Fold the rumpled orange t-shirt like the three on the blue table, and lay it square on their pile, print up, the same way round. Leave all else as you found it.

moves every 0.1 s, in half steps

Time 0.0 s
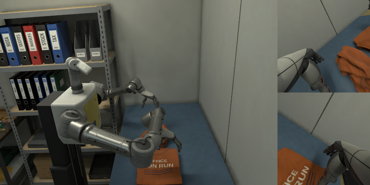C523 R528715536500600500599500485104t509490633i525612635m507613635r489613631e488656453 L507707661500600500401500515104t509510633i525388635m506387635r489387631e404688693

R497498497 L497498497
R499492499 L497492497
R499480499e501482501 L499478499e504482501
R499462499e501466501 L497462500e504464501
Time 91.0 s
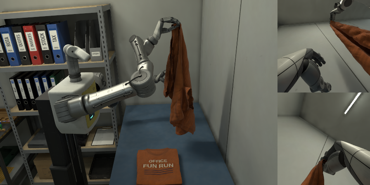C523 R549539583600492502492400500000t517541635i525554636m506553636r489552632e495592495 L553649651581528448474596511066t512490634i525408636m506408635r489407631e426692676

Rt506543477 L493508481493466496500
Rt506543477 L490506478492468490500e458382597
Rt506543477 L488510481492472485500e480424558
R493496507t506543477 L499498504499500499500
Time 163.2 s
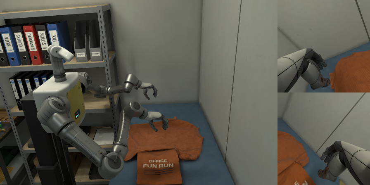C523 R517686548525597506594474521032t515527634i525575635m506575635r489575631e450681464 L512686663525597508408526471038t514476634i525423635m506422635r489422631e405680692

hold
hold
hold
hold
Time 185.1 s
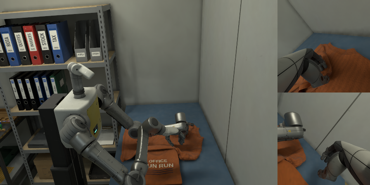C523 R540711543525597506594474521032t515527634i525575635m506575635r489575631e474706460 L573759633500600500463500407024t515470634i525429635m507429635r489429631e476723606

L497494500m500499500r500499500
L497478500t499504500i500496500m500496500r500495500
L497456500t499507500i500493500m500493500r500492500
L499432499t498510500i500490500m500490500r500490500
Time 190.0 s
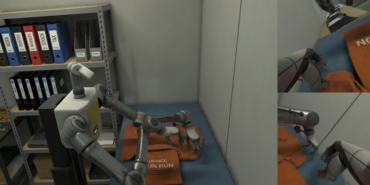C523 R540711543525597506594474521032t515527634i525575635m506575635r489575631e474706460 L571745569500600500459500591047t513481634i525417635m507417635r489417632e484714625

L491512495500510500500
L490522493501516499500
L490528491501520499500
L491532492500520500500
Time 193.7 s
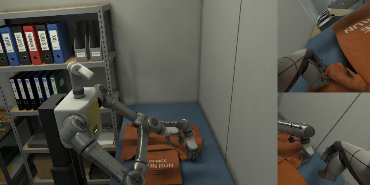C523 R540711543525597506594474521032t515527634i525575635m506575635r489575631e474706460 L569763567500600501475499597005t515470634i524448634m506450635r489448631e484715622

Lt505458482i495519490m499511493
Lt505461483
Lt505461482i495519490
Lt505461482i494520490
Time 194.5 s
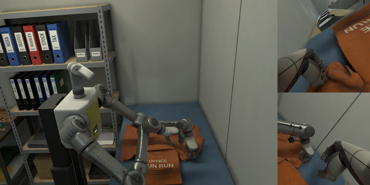C523 R540711543525597506594474521032t515527634i525575635m506575635r489575631e474706460 L569763567500600500475500597000t516465634i524450634m505449635r489448631e484715622

L497480500t505460481
L496460504t505460481
L496444510t505460481
L497444516t505460481
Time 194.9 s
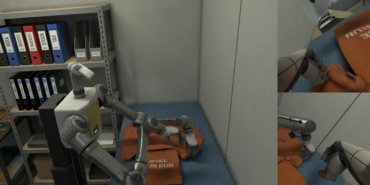C523 R540711543525597506594474521032t515527634i525575635m506575635r489575631e474706460 L568755568500600500475500597000t516465634i524449635m505449635r489448631e484715625

L497448521t505460481
L496452529t505460481
L495454538t505460481
L494458546t505460481
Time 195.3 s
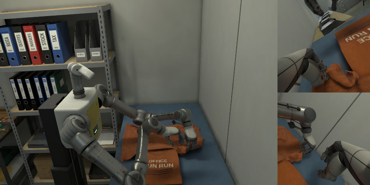C523 R540711543525597506594474521032t515527634i525575635m506575635r489575631e474706460 L568746574500600500475500597000t516465634i524449635m505449635r489448631e485712630

L494464551t505460481
L493470553t505460481
L493474553t505460481
L493480553t505460481
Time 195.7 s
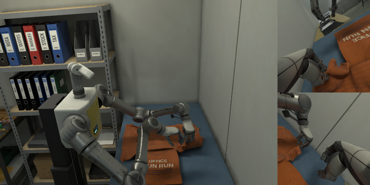C523 R540711543525597506594474521032t515527634i525575635m506575635r489575631e474706460 L567740586500600500475500597000t516465634i524449635m505449635r489448631e484711637

L494484554t505460481
L493486556t505460481
L493486556t505460481
L493488558t505460481
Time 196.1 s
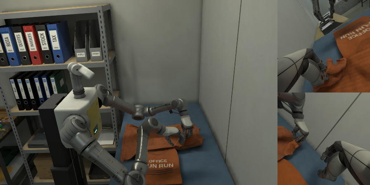C523 R540711543525597506594474521032t515527634i525575635m506575635r489575631e474706460 L566737597500600500475500597000t516465634i524449635m505449635r489448631e482709644

L493494556t505460481
L493500556t505460481
L493504556t505460481e492496517
L493510556t505460481
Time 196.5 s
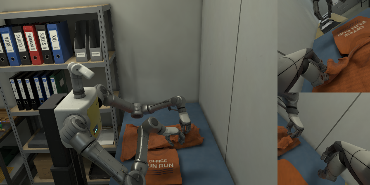C523 R540711543525597506594474521032t515527634i525575635m506575635r489575631e474706460 L565737608500600500475500597000t516465634i524449635m505449636r489448631e480708650

L493516556t505460481
L493522553t505460481
L494524551t505460481
L494528546500494500500t505460481
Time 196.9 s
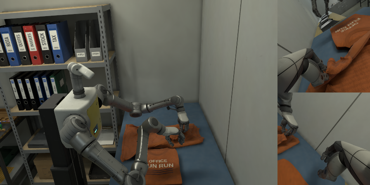C523 R540711543525597506594474521032t515527634i525575635m506575635r489575631e474706460 L564742620500600500474500597000t516465634i524449635m505449636r489448631e477708655

L494530540500488500500t505460481
L493536537503482500500t505460481
L495540533501480499500t505460481
L496536526501482499500t505460481
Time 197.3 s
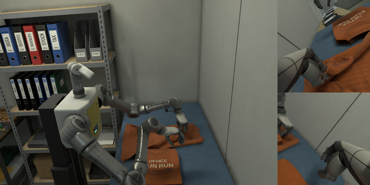C523 R540711543525597506594474521032t515527634i525575635m506575635r489575631e474706460 L564750627500600500464500593000t516465634i524449635m505449635r489448631e472711657

L495528517500488500500t505460481
L496514507t505460481
Lt505460481
L499498499501498499500t505460481
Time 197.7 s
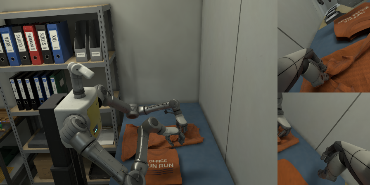C523 R540711543525597506594474521032t515527634i525575635m506575635r489575631e474706460 L563754630500600500459500591000t516465634i524449635m505449635r489448631e470712657

Lt505460481
Lt505460481
Lt505460481
Lt505460481
L497496497t505460481
L498496496t505460481
Lt505460481
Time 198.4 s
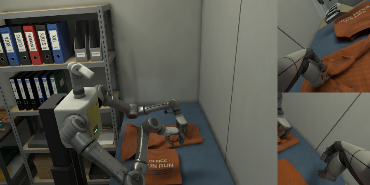C523 R540711543525597506594474521032t515527634i525575635m506575635r489575631e474706460 L563754630500600500458500591000t516465634i524449635m505449636r489448631e469713657

L497498497t505460481
Lt505460481
Lt505460481
Lt505460481
Lt505460481
L499500499t505460481
L498504496t505460481
L498508496t505460481
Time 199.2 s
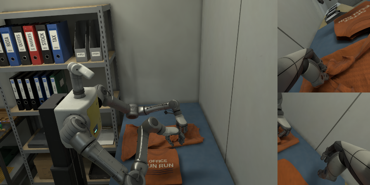C523 R540711543525597506594474521032t515527634i525575635m506575635r489575631e474706460 L563754629500600500458500591000t516465634i524449635m505449636r489448631e469713657

L497510494t505460481
L496510496t505460481
L497510494t505460481
L498506496t505460481
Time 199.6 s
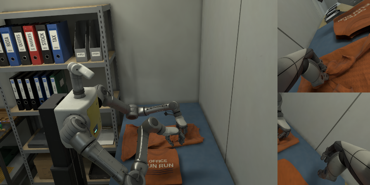C523 R540711543525597506594474521032t515527634i525575635m506575635r489575631e474706460 L563757629500600500458500591000t516465634i524449635m505449636r489448631e469714656

Lt505460481
Lt505460481
L497498500t505460481
Lt505460481
Lt505460481
Lt505460481
Lt505462482i494520489m500511493
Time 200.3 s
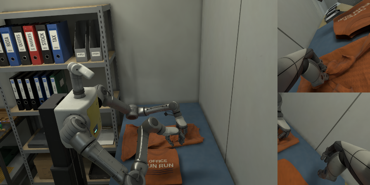C523 R540711543525597506594474521032t515527634i525575635m506575635r489575631e474706460 L563757629500600500458500591000t516465634i524449635m505449636r489448631e469714656

Lt503474490i498509495m501502496r500493501
Lt500494498i500490500m500487500r500489500
Lt499506500i500485500m499485500r500484500
Lt498510501i499480500m499484500r500490499
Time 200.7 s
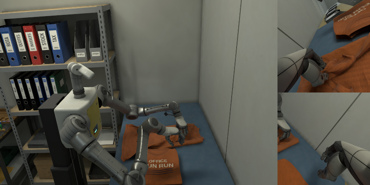C523 R540711543525597506594474521032t515527634i525575635m506575635r489575631e474706460 L563757629500600500458500591013t516465633i525437635m507434635r489435631e469714656

Li499485501r500490500
Lt499504501i499493501m500495500
Li500500501m500499500
Lt500499500
Li500501500m500501500
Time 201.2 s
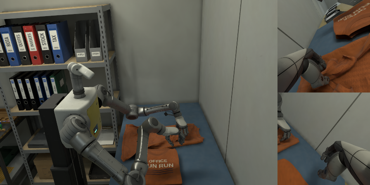C523 R540711543525597506594474521032t515527634i525575635m506575635r489575631e474706460 L563757629500600500458500591027t515471634i525428636m506428635r489427631e469714656

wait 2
R499496499 L499494499
R499488499e501488501 L499486499e508488494
R497472497e500474500 L499470499e507472493
R496456499e500458500 L497456497e507458495
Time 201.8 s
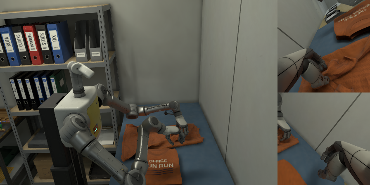C523 R541709543525597506594474521032t515527634i525575635m506575635r489575631e474704460 L563755629500600500458500591027t515471634i524428636m506428635r489427631e469712656

R496444499e504450501 L497444497e507450498
R496442499e506450503 L496442499e507450498
R499446499e503452503 L499446499e507450498
R499454499e501454501 L499452499e507452498
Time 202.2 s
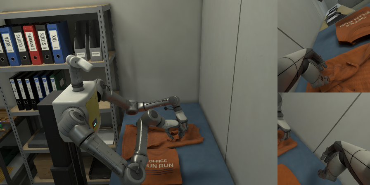C523 R540698543525597506594474521032t515527634i525575635m506575635r489575631e475694460 L563744629500600500458500591027t515471634i524428636m506428635r489427631e469702656

R497456497e500456500 L499454499e507452495
R497456497e499456499 L497456497e507454495
R497456497e500456500 L497456497e507454495
R497464497e499460499 L496462499e505456494
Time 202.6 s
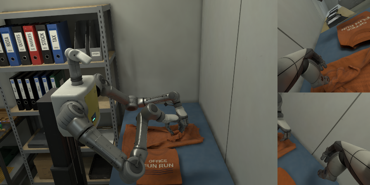C523 R540689543525597506594474521032t515527634i525575635m506575635r489575631e475684460 L563735629500600500458500591027t515471634i524428636m506428635r489427631e469693656

R497478497e496472499 L497476500e505468494
hold
R499498499
hold
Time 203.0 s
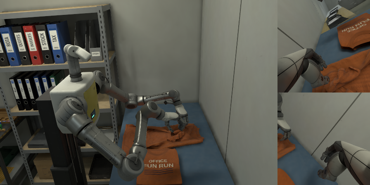C523 R540686543525597506594474521032t515527634i525575635m506575635r489575631e474681460 L563732629500600500458500591027t515471634i524428636m506428635r489427631e469689656

hold
Rt500499500i500501500r500501500
R496502499500498500500t499496500i500504500m500504500r500504500 L493494502500494500500t499503500i500497500m500496500r500496500
R494506497499496501500t499494500i500506500m500506500r500506500 L490494508500486500500t499507500i500493500m500493500r500493500
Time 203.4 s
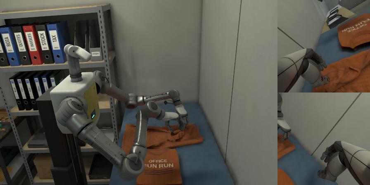C523 R540686543525597506594474521033t515526634i525575635m506575635r489576631e474681460 L563732629500600500458500591027t515471634i524428636m506428635r489427631e469689656

R493512499499494501500t499495500i500505500 L487492515500474500500t499508500i500492500m500491500r500492500
R492516500500492503500 L484490518500468500500t499506500
R490520502500490503500 L481490521500464500500
R490518499499490504500 L481492521500464500500r500499500
